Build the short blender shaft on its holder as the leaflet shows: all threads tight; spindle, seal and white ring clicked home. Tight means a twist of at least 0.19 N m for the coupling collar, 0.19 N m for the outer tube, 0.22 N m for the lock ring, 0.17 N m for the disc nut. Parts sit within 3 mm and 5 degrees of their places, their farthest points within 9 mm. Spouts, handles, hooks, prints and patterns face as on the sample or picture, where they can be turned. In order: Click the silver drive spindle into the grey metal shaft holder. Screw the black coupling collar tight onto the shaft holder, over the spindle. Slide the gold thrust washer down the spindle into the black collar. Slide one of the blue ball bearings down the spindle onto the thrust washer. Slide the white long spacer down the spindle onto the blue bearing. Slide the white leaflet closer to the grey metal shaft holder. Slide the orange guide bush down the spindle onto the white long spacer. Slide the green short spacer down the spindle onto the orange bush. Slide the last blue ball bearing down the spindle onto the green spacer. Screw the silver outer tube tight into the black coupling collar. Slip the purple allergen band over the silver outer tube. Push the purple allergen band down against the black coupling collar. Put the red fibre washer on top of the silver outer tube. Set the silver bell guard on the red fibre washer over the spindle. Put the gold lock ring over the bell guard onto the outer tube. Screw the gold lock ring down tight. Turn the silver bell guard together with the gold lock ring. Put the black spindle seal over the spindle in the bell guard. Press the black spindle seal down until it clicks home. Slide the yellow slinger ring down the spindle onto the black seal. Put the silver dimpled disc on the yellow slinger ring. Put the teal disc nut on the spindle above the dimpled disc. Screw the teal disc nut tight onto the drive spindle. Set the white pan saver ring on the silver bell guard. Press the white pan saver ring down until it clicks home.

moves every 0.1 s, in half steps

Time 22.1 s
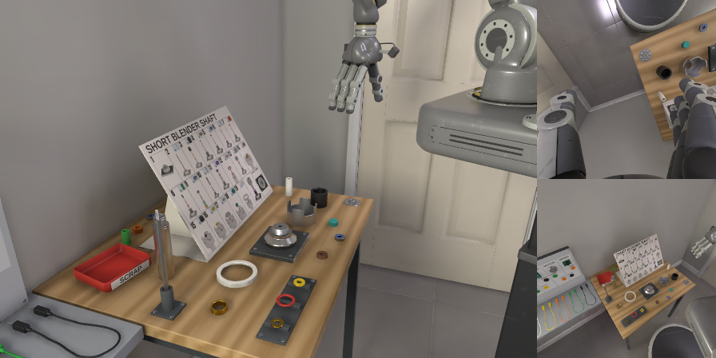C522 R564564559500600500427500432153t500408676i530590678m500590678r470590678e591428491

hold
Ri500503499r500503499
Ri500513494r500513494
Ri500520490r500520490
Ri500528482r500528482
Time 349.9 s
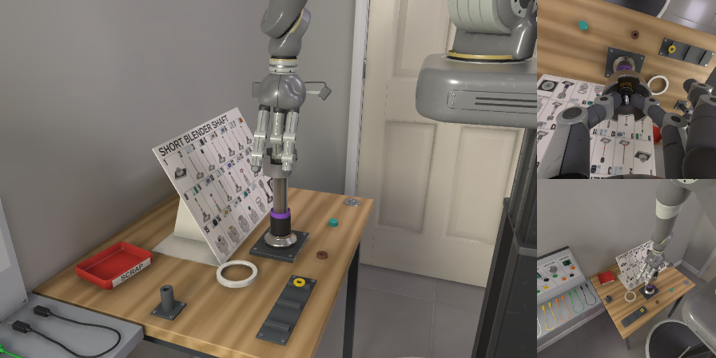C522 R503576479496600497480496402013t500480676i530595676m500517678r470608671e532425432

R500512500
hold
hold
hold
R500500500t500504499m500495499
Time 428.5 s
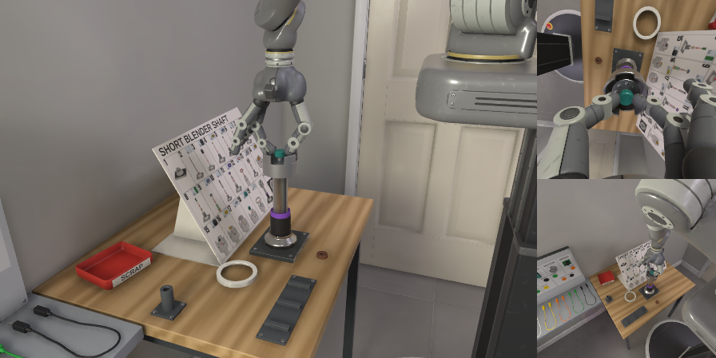C522 R503572479500600500406500535018t500478675i530595676m500519677r470603673e530436411

R498502500500540500500
hold
hold
Rt500508497m500488496
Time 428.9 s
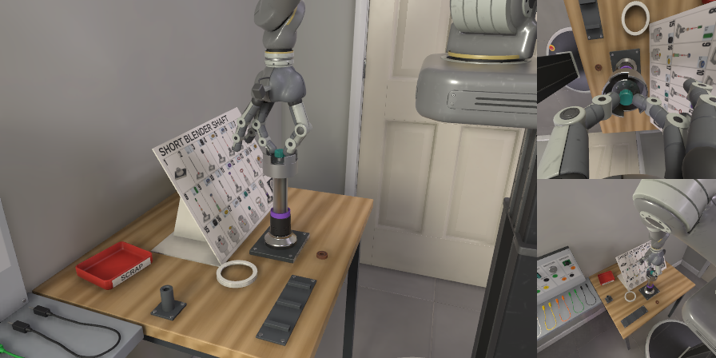C522 R503572479500600500414500551018t500478675i530595676m500519677r470603673e530437410

Rt500503499m500495499r500502499
Rt500499500m500501500r500501500
Rt500498500m500502500
R500500500
Rr500499501
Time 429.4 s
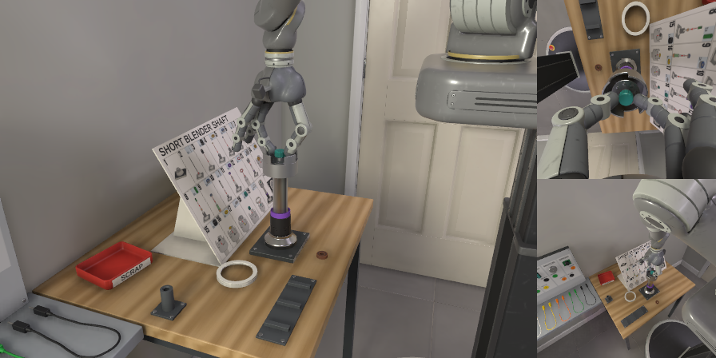C522 R503572478500600500414500551023t500475676i530595676m500521678r470604673e530437410

Ri500504498r500502499
R500492502
R500484502r500502499
R500486500500480500500r500501499
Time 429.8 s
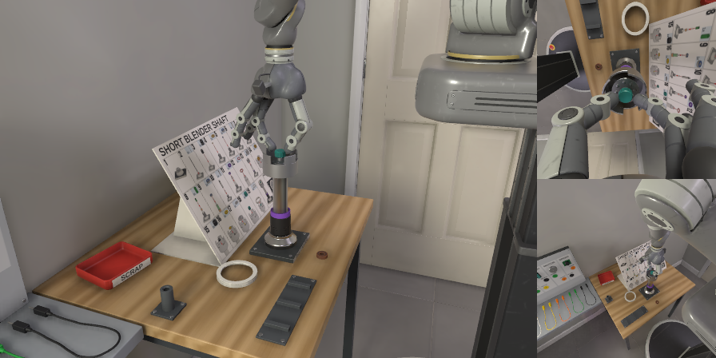C522 R503570479500600500413500549023t500475676i530599674m500521678r470606672e531436410

R500494498500456500500i500512493m500501500r500509494
R498498498500432500500i500519489r500512491e508474525
R500500500500412500500i500519488r500511492
R500500502500404500500i500514490m500501500r500514489
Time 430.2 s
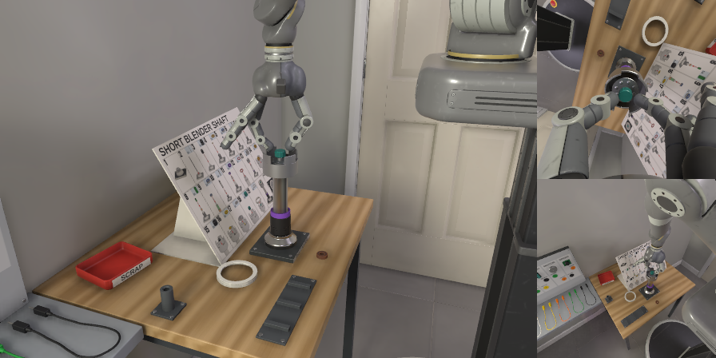C522 R503570479500600500400500494024t500475676i530617663m500522678r470612668e533431414

R500500498500402500500i500508493
R500500496500402500500i500506495
R500500498502400500500r500505495
R500500500500402502500r500503497
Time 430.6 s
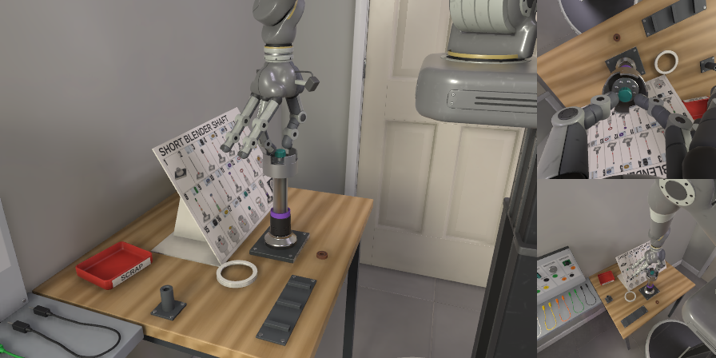C522 R503570478500600500432500427024t500475676i530624657m500523678r470622660e534428418

R502500500500402500500
R502500500500402500500r500505496
R502500500500402500500
R502498500500402500500
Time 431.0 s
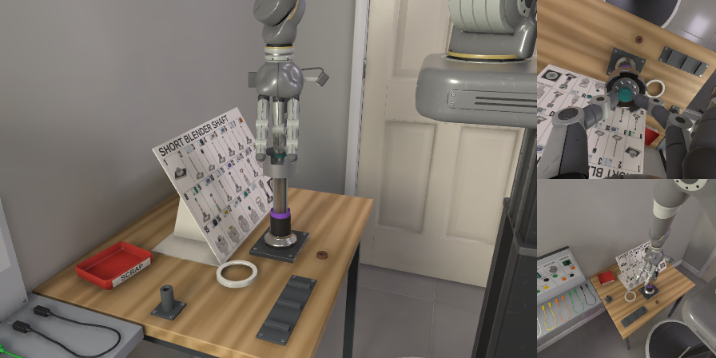C522 R503569478500600500501500400024t500475676i530625657m500523678r470624657e536425424

R502500500500400500500r500501499
R502500500500398500500
R502500502500398502500
R502500502500396502500e513480537
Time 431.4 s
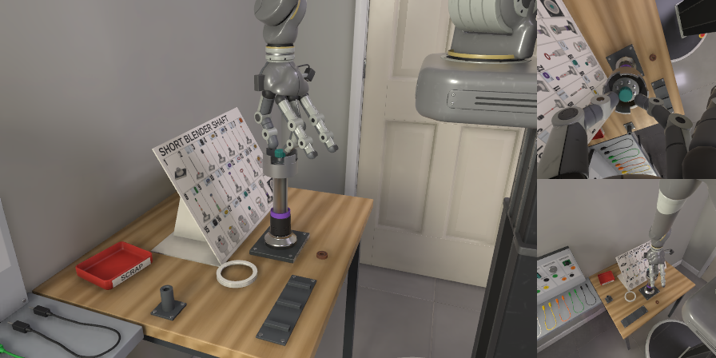C522 R503570478500600500572500430024t500475676i530625657m500523678r470625657e538421430

R502500502502396500500
R500498500502398500500
R500500500500398500500
R500500502500398500500
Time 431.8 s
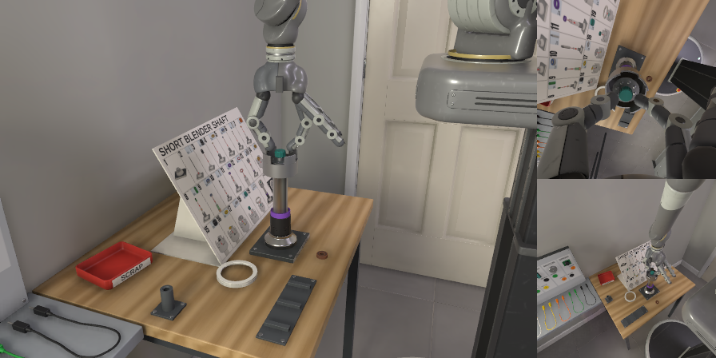C522 R503570478500600500600500503024t500475676i530625657m500523678r470625657e540418437

R500500504500398500500
R500498502500404500500
R500500500500422500500
R500504500500448500500
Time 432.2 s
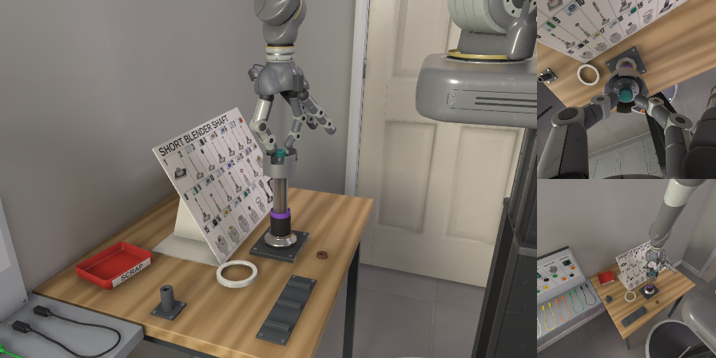C522 R503570479500600500577500564024t500475676i530625657m500523678r470625657e542416444

R500514500500476500500
R500518500t500504500m500496500
R500510500
Rt500499500m500496500
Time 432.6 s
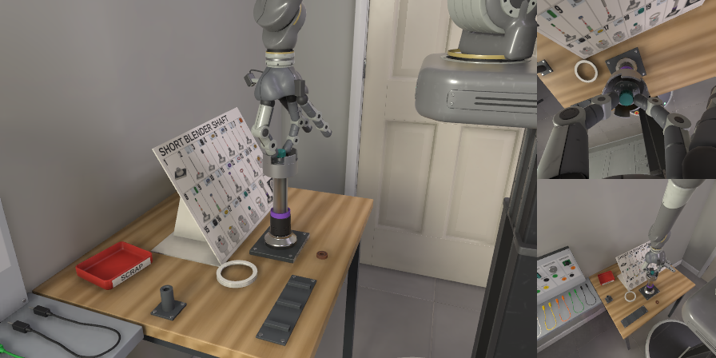C522 R503572478500600500573500568022t500477676i530625657m500521678r470625657e540417446

Rt500502500m500496499r500499501
Rt500506498i500496504m500490496r500495504
Rt500511496i500493506m500485494r500493506
Ri500493506r500493506
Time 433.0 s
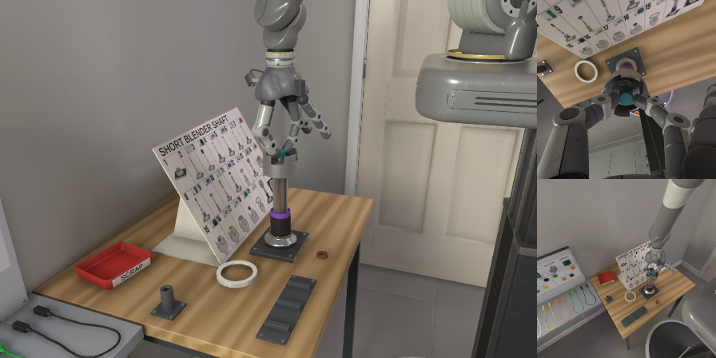C522 R503572479500600500573500568019t500477675i530620661m500520677r470620661e540417446

Rt500511496i500492506m500485494r500492506
Ri500492506r500492506
Rt500510497i500492506r500492506
Ri500492505m500485495r500492505
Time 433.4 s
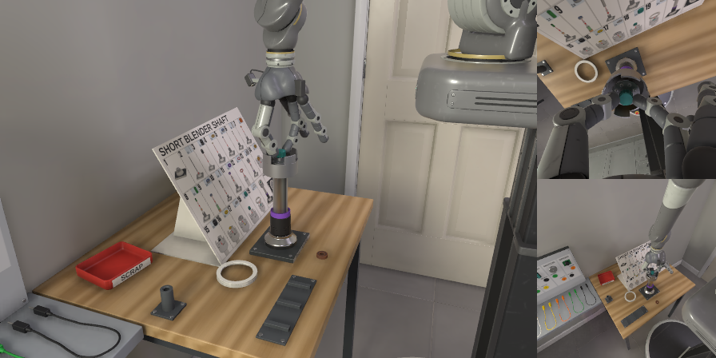C522 R503572479500600500573500568019t500477675i530611668m500520677r470611668e540417446

R502502500500508500500i500492505r500492505
R502502500500532500500i500494504r500493504
R502500500500558500500i500493504r500492504
R502500500500582500500
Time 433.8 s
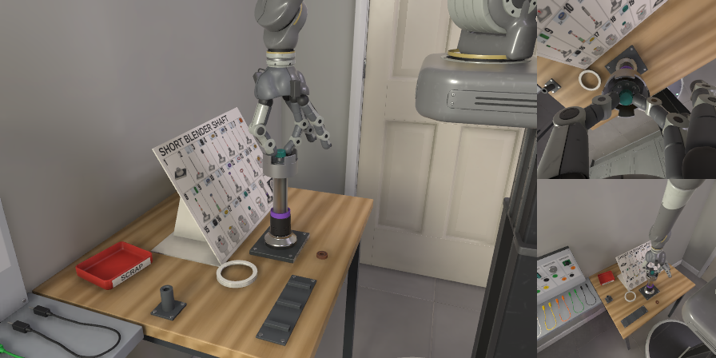C522 R503572478500600500591500542019t500477675i530603673m500519678r470602673e539417444

R500502498500596500500i500498501r500494503
R500502498500602500500i500498501r500494503
R500500498500602500500
R500500498500602500500
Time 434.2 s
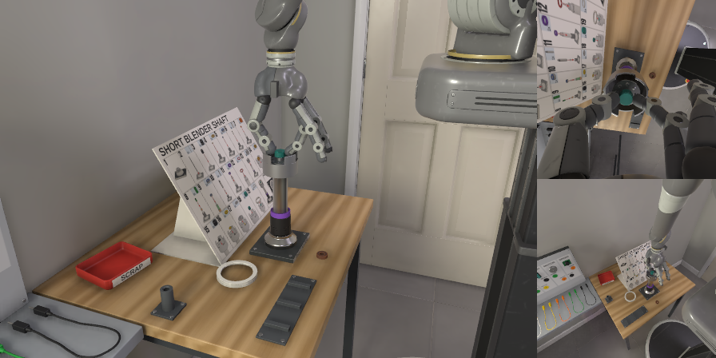C522 R503572478499600500594501465019t500477675i530600674m500519678r470595676e537420436

R500502498500602500500
R500502498498602500500i500498501
R500502498498602500500
R500502498500602498500
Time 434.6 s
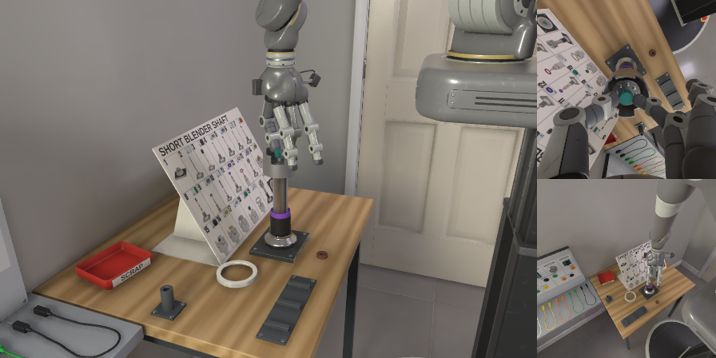C522 R503572478499600500541500409019t500477676i530599675m500519678r470595676e535423429

R500500498500602498500
R500500498500600500500
R500502500498598500500
R500502500498596500500
